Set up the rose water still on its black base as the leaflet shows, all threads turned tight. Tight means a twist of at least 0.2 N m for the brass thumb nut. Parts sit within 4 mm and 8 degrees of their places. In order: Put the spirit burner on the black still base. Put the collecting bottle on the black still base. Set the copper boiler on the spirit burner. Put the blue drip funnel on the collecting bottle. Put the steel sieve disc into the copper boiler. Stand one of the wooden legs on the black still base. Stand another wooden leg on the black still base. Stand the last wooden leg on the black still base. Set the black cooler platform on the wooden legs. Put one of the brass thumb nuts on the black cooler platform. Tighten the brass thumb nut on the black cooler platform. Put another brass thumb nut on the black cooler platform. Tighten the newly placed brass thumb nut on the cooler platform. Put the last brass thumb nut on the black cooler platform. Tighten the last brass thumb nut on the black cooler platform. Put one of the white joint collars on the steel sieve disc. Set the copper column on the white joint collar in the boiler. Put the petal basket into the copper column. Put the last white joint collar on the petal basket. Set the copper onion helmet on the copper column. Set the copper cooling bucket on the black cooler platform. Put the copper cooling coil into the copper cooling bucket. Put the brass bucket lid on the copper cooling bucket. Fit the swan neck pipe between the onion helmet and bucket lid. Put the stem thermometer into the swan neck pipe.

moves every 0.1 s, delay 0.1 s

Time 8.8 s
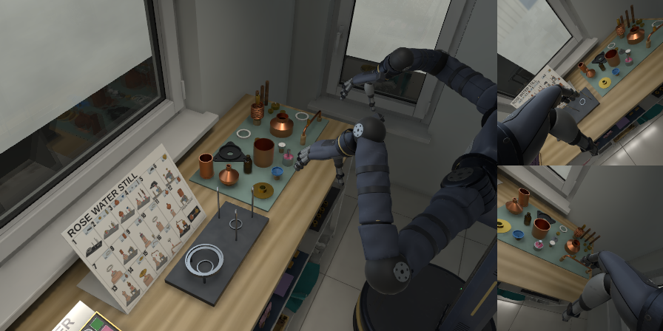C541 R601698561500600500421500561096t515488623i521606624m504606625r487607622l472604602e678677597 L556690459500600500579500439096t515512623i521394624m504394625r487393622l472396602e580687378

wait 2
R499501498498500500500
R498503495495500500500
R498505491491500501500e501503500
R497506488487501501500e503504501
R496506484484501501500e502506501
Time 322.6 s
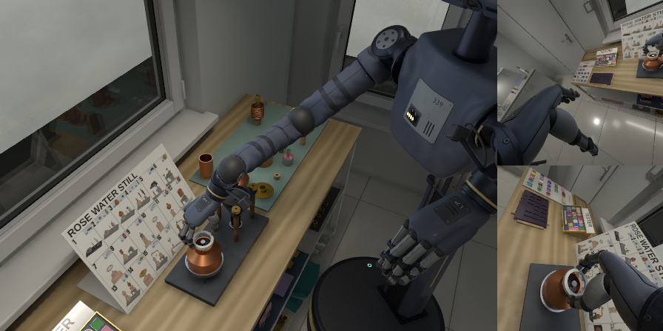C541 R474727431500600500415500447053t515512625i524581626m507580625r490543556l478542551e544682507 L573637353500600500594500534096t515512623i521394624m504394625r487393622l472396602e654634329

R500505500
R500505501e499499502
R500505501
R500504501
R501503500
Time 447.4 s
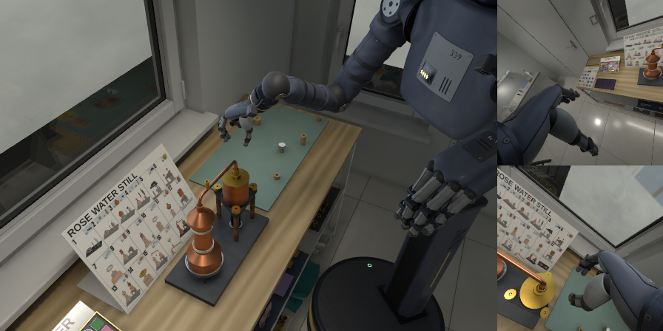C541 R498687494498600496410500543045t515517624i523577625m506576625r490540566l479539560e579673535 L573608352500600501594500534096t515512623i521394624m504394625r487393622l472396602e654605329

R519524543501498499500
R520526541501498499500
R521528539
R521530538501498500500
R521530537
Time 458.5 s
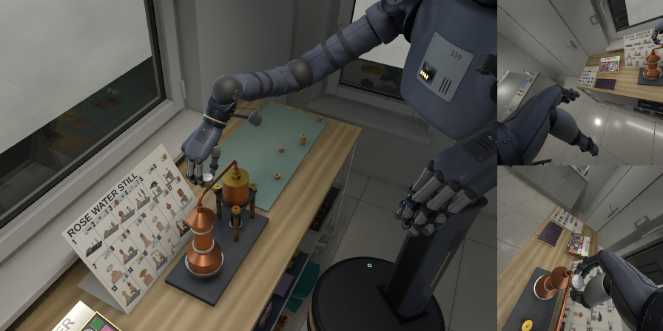C541 R478677440500600500438500421030t515523625i524569626m507567625r490543556l478542550e541649519 L573608353500600500594500534096t515512623i521394624m504394625r487393622l472396602e654605329

Rt500486500i500514500m500516500r500498504l501498505
Rt500480500i499520500m500522500r500499503l500499504
Rt500476500i499524500m499524500r500499506l501498504
Rt500478498i499522499m499522500l501499504
Rr500499505l501500504
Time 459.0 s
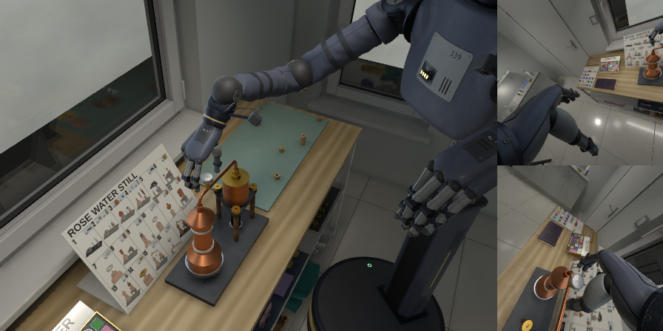C541 R478677440500600499438500421085t515497625i524597626m506596626r490541562l478539556e541649519 L573608353500600500594500534096t515512623i521394624m504394625r487393622l472396602e654605329

Ri500505499r500500502
Rr500500502
Rr500500501l500500501
Rm500501500
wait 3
R500496501
R501488501
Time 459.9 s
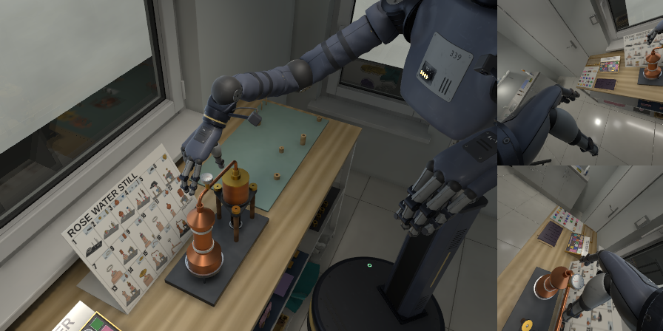C541 R478677440500600500438500421096t515487623i524606624m506606626r490540566l479539560e541649519 L573608353500600500594500534096t515512623i521394624m504394625r487393622l472396602e654605329

R501478500
R501470500
R511469502
R528475505
R539484508
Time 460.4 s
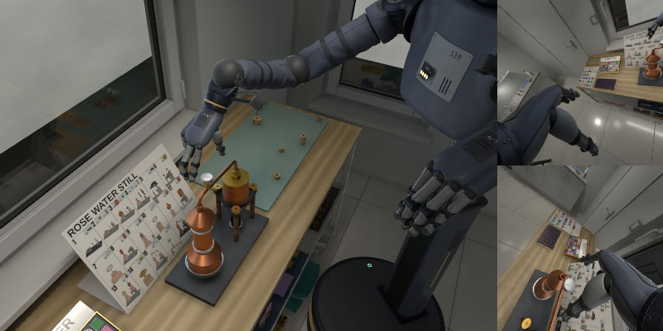C541 R482663440500600499438499422096t515487623i524606624m506606626r490540566l479539560e539647521 L573608352500600500594500534096t515512623i521394624m504394625r487393622l472396602e654605329

R541491509
R535496507
R525498504
R514499502
hold
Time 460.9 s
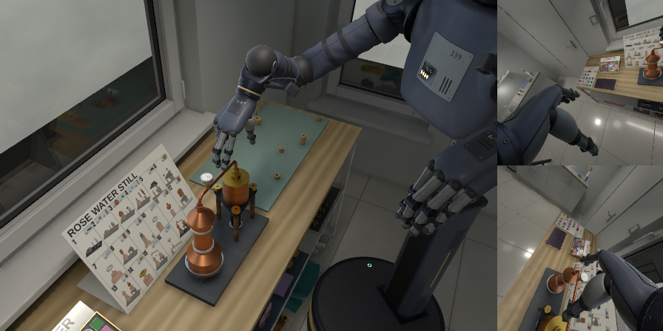C541 R500659444500600499438499422096t515487623i524606624m506606626r490540566l479539560e543651527 L573608353500600500594500534096t515512623i521394624m504394625r487393622l472396602e654605329

hold
R500500500
hold
hold
hold
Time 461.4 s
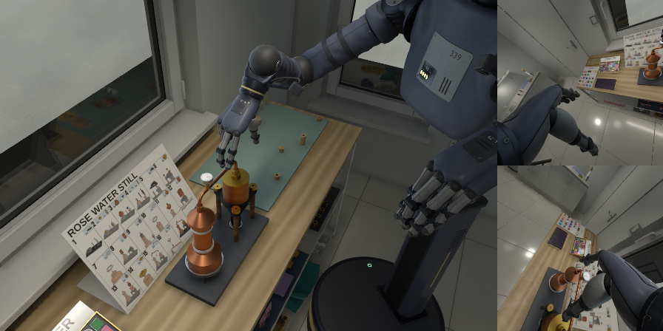C541 R500659444500600499438500421096t515487623i524606624m506606626r490540566l479539560e543651527 L573608353500600500594500534096t515512623i521394624m504394625r487393622l472396602e654605329

hold
hold
hold
hold
hold
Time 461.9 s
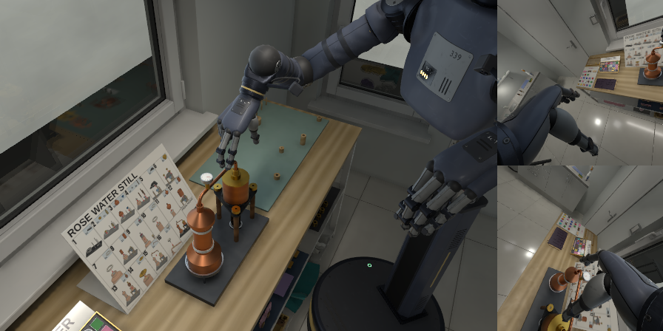C541 R500659444500600499438500421096t515487623i524606624m506606626r490540566l479539560e543651527 L573608353500600500594500534096t515512623i521394624m504394625r487393622l472396602e654605329

hold
hold
hold
hold
hold
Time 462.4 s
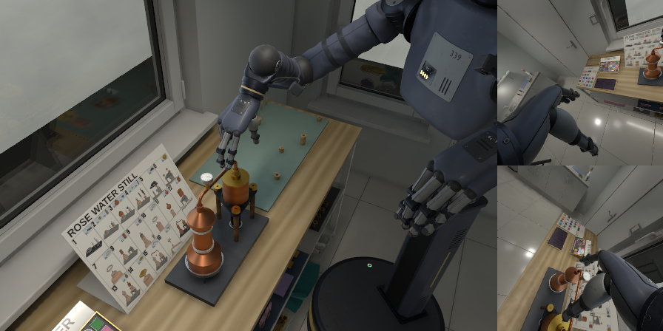C541 R500659444500600499438500421096t515487623i524606624m506606626r490540566l479539560e543651527 L573608353500600500594500534096t515512623i521394624m504394625r487393622l472396602e654605329

done
